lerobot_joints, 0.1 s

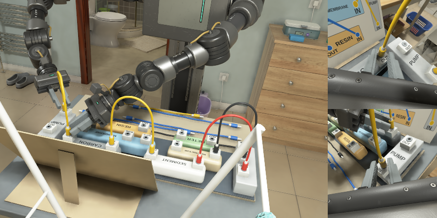R joints 82 62 -113 97 -3 13 -106, 604 -302 99, 52 69 -50, 80 -60 -1, 23. L joints 79 -11 -110 48 -12 -9 -81, 717 -200 97, 56 -64 -52, -75 -66 0, 24. Torso joints 783. Base. Camera 1370 210 648, -83 -17 -53, -25 96 9
{"right_j1.pos": 81.5, "right_j2.pos": 62.2, "right_j3.pos": -113.4, "right_j4.pos": 96.6, "right_j5.pos": -2.8, "right_j6.pos": 13.3, "right_j7.pos": -106.3, "right_grip.pos": 21, "left_j1.pos": 78.9, "left_j2.pos": -10.6, "left_j3.pos": -109.8, "left_j4.pos": 47.8, "left_j5.pos": -12.2, "left_j6.pos": -8.7, "left_j7.pos": -80.5, "left_grip.pos": 21, "t1.pos": 783.2, "forward.pos": 0.0, "left.pos": 0.0, "turn_left.pos": 0.0}

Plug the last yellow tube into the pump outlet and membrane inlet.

{"right_j1.pos": 89.8, "right_j2.pos": 64.8, "right_j3.pos": -115.1, "right_j4.pos": 98.7, "right_j5.pos": -14.9, "right_j6.pos": 15.6, "right_j7.pos": -107.4, "right_grip.pos": 21, "left_j1.pos": 84.6, "left_j2.pos": -7.2, "left_j3.pos": -108.6, "left_j4.pos": 55.7, "left_j5.pos": -21.5, "left_j6.pos": -7.0, "left_j7.pos": -77.8, "left_grip.pos": 17, "t1.pos": 783.4, "forward.pos": 0.1, "left.pos": 0.0, "turn_left.pos": 0.0}
